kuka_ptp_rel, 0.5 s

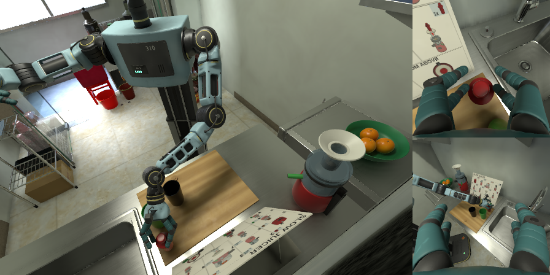R joints 74 58 -35 74 -54 94 -136, 527 -275 556, 17 88 -45, 97 -23 -10, 112, tips 19 -66 131, 19 66 131, -19 66 131, -19 -66 131. L joints 39 8 -50 62 -6 -57 151, 668 108 113, 72 12 -68, 16 -99 0, 44, tips 19 30 131, 19 -30 131, -19 -30 131, -19 30 131. Torso joints 934. Base. Camera 828 372 825, -66 -18 -73, -13 98 -12

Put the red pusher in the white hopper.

L: PTP_REL {A1 -0.06, A2 0.07, A3 0.03, A4 0.09, A5 0.00, A6 0.00, A7 -0.03}
L: GRIP(21.4)
L: SET_thumb({thumb_x 0.0, thumb_y -10.6, thumb_z 0.1})
L: SET_index({index_x 0.0, index_y 12.1, index_z 0.1})
L: SET_middle({middle_x 0.0, middle_y 12.4, middle_z 0.1})
L: SET_ring({ring_x 0.0, ring_y -12.1, ring_z 0.1})
